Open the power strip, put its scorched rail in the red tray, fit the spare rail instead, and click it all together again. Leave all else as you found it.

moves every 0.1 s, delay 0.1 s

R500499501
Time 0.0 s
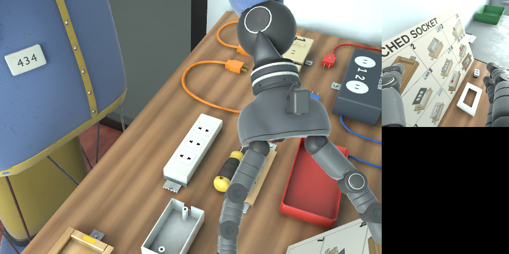C544 R530611310510551415401507492153t500408677i515590678m485590678e456483358

B497497500
B488488500
B477477500
B469468500
B464463500
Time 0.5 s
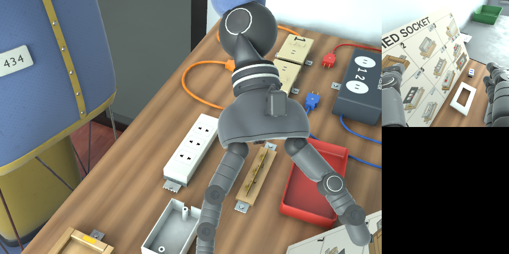C544 R520611309510551415401507492153t500408677i515590678m485590678e449483358

R499499500 B463463500
B467466500
B475474500
B485485500
hold
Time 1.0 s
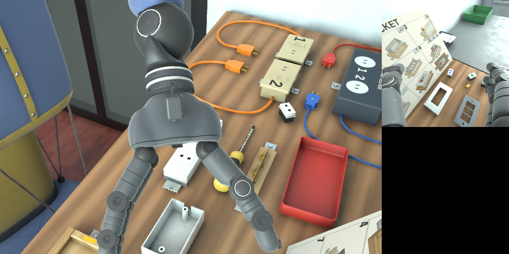C544 R495611307511551415401507492153t500408677i515590678m485590678e423483356

hold
hold
hold
hold
hold
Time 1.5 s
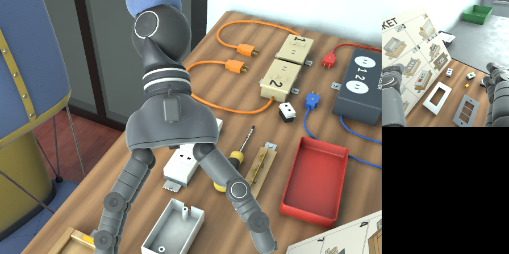C544 R495611307510551415401507492153t500408677i515590678m485590678e422483355

hold
hold
hold
hold
R500499507502500499500t500507500i500493500m500493500
R500499514505499498500t500512500i500488500m500488500
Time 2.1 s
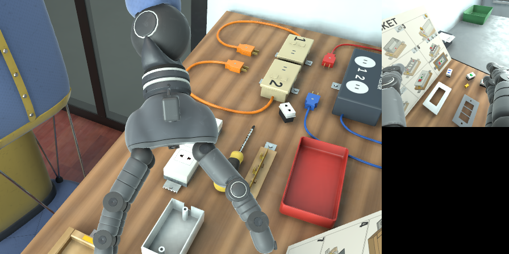C544 R495611307511552415401507492153t500409677i515590678m485590678e421483355

R500500524510499496500t500511500i500489500m500489500
R500502532514499494500t500509499i500490499m500490499
R500503537516499494500t500507499i500489499m500489499
R500503539517499494500t500506500i500489500m500489500e478495473
R501504539518499494500t500506500i500488500m500488500e479497471
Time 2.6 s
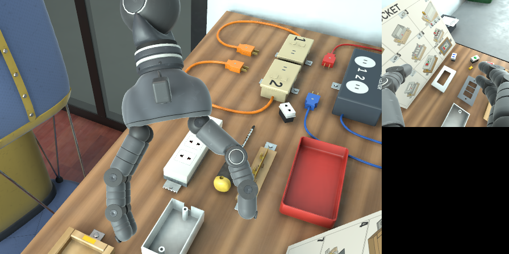C544 R495613321517566427402517493125t500424677i515572678m485572678e413480347

R501504539518500493500t500507500i500488500m500488500
R500506539519501494500t500508500i500488500m500488500
R501507538519501494500t500508500i500495500m500495500
R501507538519501495500t500509500i500495500m500495500
R501508538519502495500t500509500e491513465
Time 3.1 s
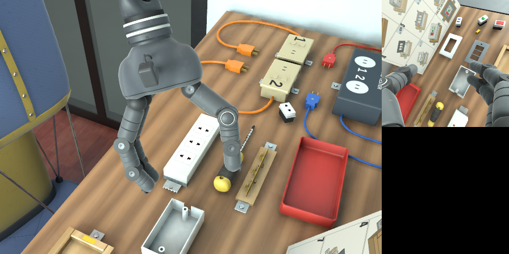C544 R496616342526583451405530501098t500435677i515555678m485555678e404480331

R501509537518502496500t500500501
R501509535519502497500t500509500i500490500m500490500
R501509531519503498500t500503500i500499500m500499500
R501510528519503500500t500503499i500502500m500502500
R501511526519503503500t500500499
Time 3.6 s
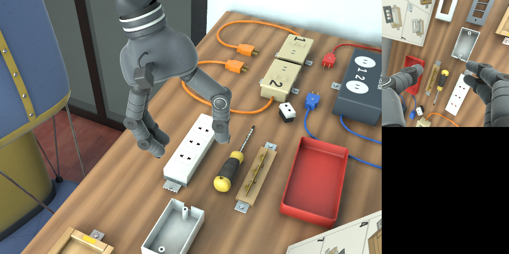C544 R496622363530594482407533518081t500446677i515549678m485549678e402491310

R502511526519503505500t500501500e503528465
R502513526517503507500
R502515527515504509500
R503521531513505511500
R504527533511505513500
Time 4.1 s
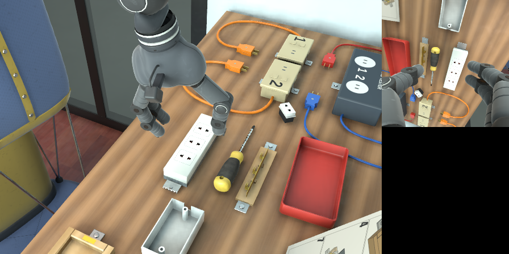C544 R497630378517598510407513533084t500446677i515552678m485552678e410505299

R503531529508505512500
R502531523505505509500e531526502
R500523514503504505500e520517502
R500514507e511512499
R500506503500501500500
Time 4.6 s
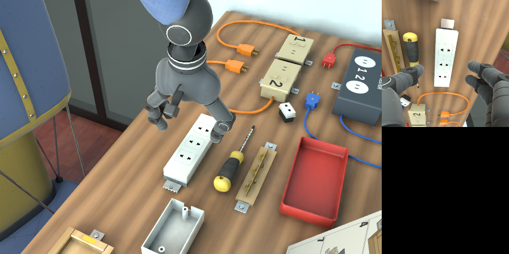C544 R498645390502598520409494541084t500446677i515552678m485552678e424516300

R500502502
hold
hold
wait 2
R499498502
hold
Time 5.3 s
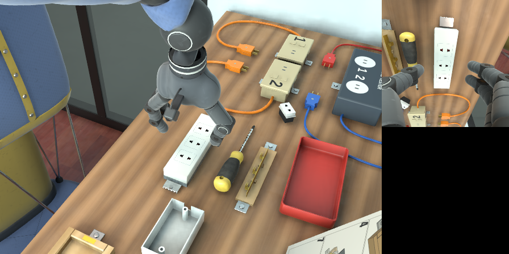C544 R498646390502598520409494542084t500446677i515552678m485552678e425517300

hold
hold
R504500504t500508500i500492500m500492500
R508503506500499500500t500512500i500488500m500488500
R507508506t500511500i500488500m500488500
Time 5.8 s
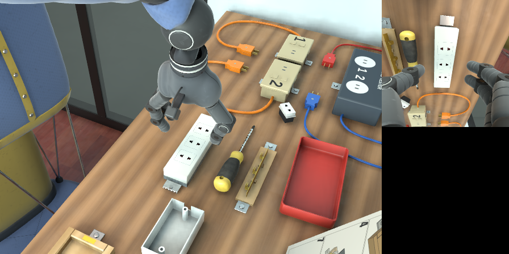C544 R499646391502598520409494542076t500451677i515548678m485548678e426517301

R504512504t500507499i500494500m500494500
R501513504t500503500
R500513505t500508499i500494499m500494499
R500514505t500500501i500499500m500499500
R500514504t500498500
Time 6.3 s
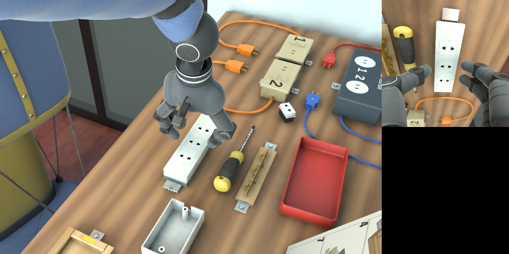C544 R500654393502598520409494541053t500463676i515538678m485538678e431521302

R500513503e506507500
R500512503
R500510504
R500508504
R500504502
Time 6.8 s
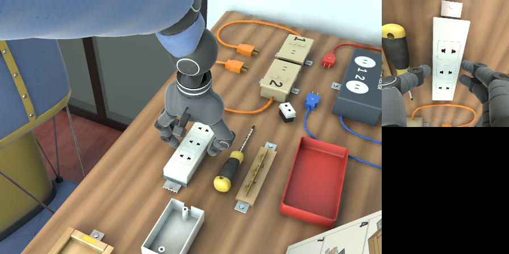C544 R501661394502598520409494541057t500459676i515539678m485539678e434525303

hold
R500499501
hold
Rt500504500i500496500m500496500
Rt500512500i500488500m500488500
Rt500512500i500488500m500488500
Rt500501499i500498499m500499499
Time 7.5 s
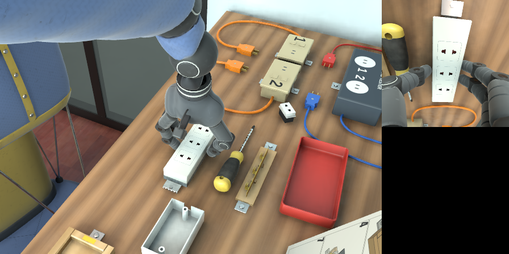C544 R501661394502598520409494541050t500464677i515536678m485536678e435526303

Rt500511496i500491497m500491497
Rt500522492i500482494m500483494
Rt500528490i500477493m500478493
hold
Rt500528490i500476493m500477493
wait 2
R500495501
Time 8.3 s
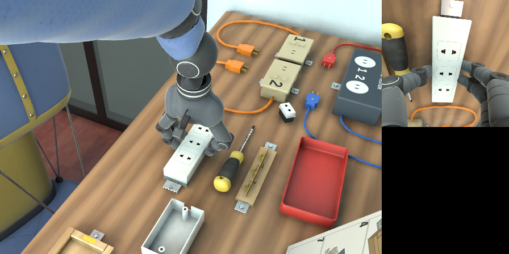C544 R501662394502598520409494541046t500466676i515535678m485534678e435526303

R500491501
R500487501
R498486502
R493484505
R484483508e490489498
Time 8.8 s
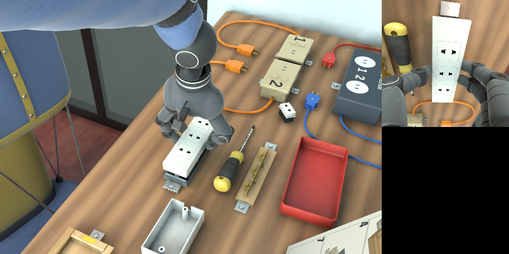C544 R499655395503598520409494541046t500466676i515534678m485534678e432523303

R471488514e490490497
R461496519e493495497
R460507520e498501497
R466514518e504506498
R480520511e509512498
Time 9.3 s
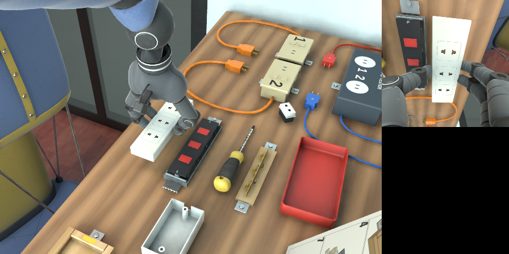C544 R481656404503598519409495541046t500466676i515534678m485534678e430520303

R493523504e512516498
R499518501e509514497
R500511501e505509497
Re502504498
hold
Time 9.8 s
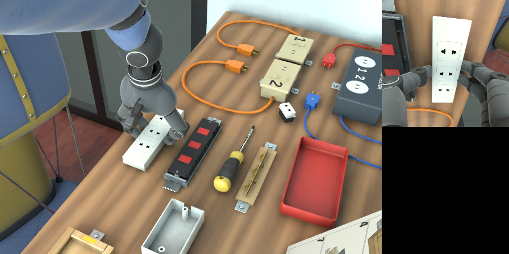C544 R479663404503598520409494541046t500466676i515535678m485534678e434525302

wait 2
R500501502t500514496i500488497m500488497
Rt500499500i500499500m500499500
Rt500499500i500501500m500501500
Rt500498500i500502500m500502500
Rt500497500i500503500m500503500
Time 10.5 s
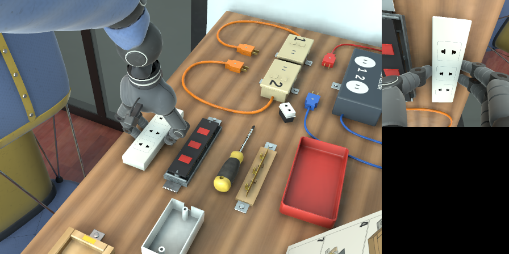C544 R479664404503598519409494541049t500465675i515536678m485536678e434525303

R500501501
hold
R500501501t500497501
Rt500496501
Ri500502500
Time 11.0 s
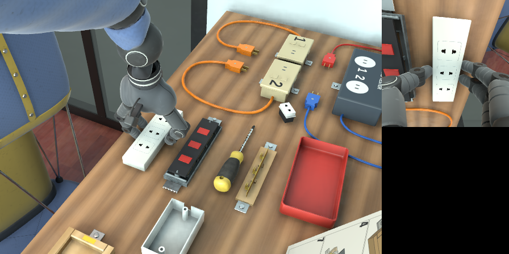C544 R479664404503598519409494541053t500464675i515539678m485538678e434525303

hold
Rt500495501
hold
R500498501t500494502
R500492501
R502483499t500497501i500499500
R505473494499500501500t500501500e485482500
R513475483496500501500
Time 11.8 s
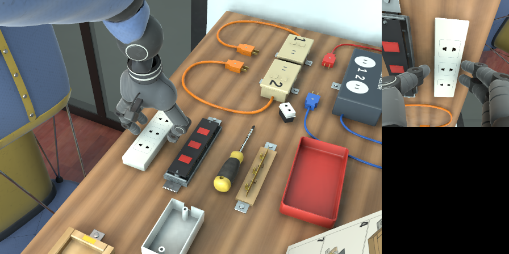C544 R480659404502598519409494541058t500458677i515539678m485538678e432523302

R524487470492500502500
R529498464490500503500
R528500465490500503500e506489519
R521500472492500502500e505490518
R513499483494500501500
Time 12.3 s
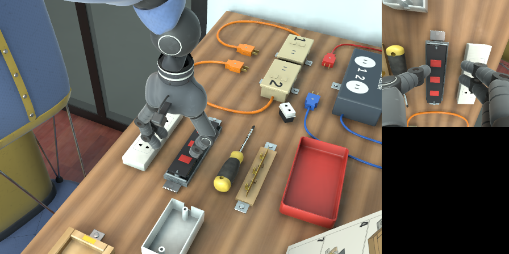C544 R493654385498600505409496542057t500459677i515539678m485538678e430514309

R507499491496500501500
hold
hold
hold
hold
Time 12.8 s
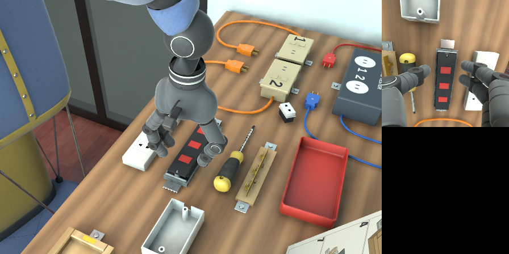C544 R495654382497600502409496542057t500459677i515539678m485538678e431513312

hold
R500503501t500504500i500496500m500496500
R500508501t500505500m500495500
R499513501500500499500t500505500i500496500
R499516501t500507499i500496500m500496500
R499513501t500501500i500498500m500499500
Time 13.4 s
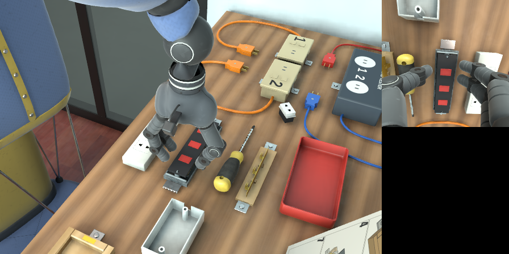C544 R495658382497600502409497542049t500464677i515535678m485534678e433515311

R500509501
R499504501
hold
hold
hold
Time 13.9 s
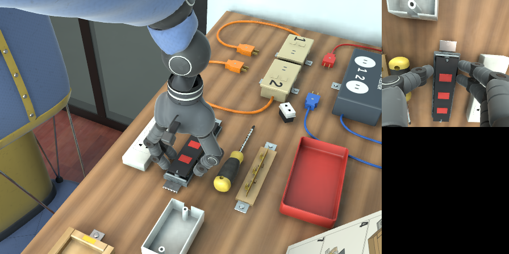C544 R495662382497600502409497542046t500465677i515533678m485533678e435518310

Rt500504500i500497500m500496500
R501499501t500505500i500496500
Rt500505500i500496500m500496500
Rt500505500i500501500m500501500
Rt500507498i500495499m500495499
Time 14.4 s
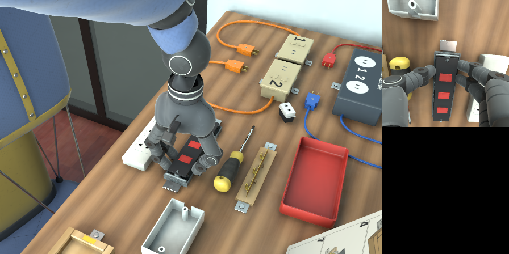C544 R495662382497600502409497542039t500470677i515531678m485530678e435518310

Rt500516494i500487496m500487496
Rt500524490i500479494m500479494
Rt500524490m500479493
Ri500478493m500478493
Rt500522491i500480494m500479494
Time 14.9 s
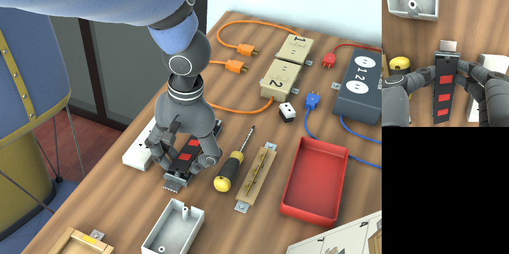C544 R494662383497600502409497542014t500489669i515526677m485525677e435518310

Rt500483508i500499501m500500501
R503496500t500479509i500499501
R503495500t500477508i500498501m500499501
Rt500491502
Rt500499500
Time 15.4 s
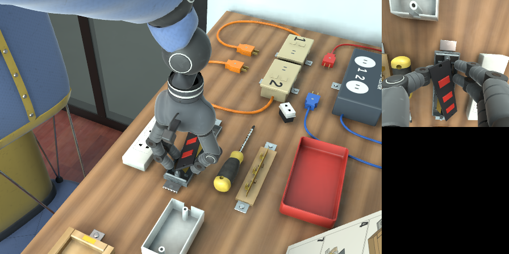C544 R495661382497600502409497542035t500468678i515525678m485526678e434517310

Rt500504499
Rt500504499
Rm500499499
R500499501
hold
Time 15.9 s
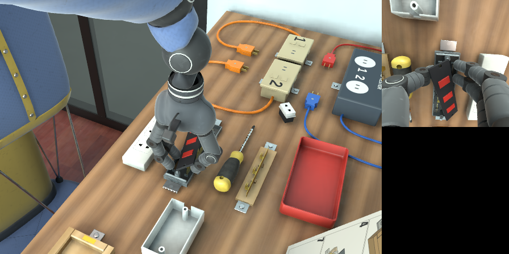C544 R495661382497600502409497542030t500473677i515525678m485525678e434517310

Rt500501500
Rt500498500i500503500m500502500
Rt500489500i500511500m500512500
Rt500481500i500519500m500520500
Rt500483500i500517500
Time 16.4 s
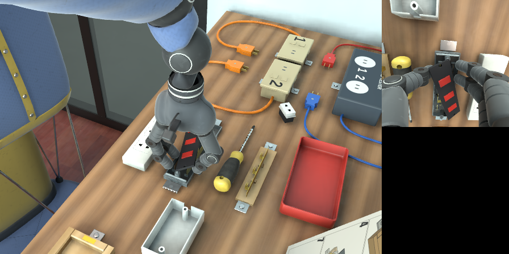C544 R495661382498600502409497542043t500466677i515531679m485532678e434517310

hold
hold
Rt500499500
hold
hold
R500494501
